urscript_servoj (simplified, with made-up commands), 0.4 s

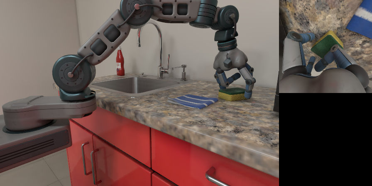R joints 40 -4 40 62 -7 61 -95, 648 -420 940, 26 -12 -96, 43 90 0, 93, tips 0 -56 157, -23 0 98, 0 56 158, -68 0 157. Torso joints 524. Camera -50 -664 1096, 65 72 -23, 74 -68 -3
servoj([0.7020, -0.0630, 0.6967, 1.0813, -0.1199, 1.0733, -1.6548])
rq_move(107)
set_thumb([0.000, -0.056, 0.157])
set_index([-0.023, 0.000, 0.098])
set_middle([0.000, 0.056, 0.158])
set_ring([-0.068, 0.000, 0.157])
set_torso([0.524])

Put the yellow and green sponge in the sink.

servoj([0.7004, -0.0636, 0.7071, 1.0921, -0.1126, 1.0497, -1.6604])
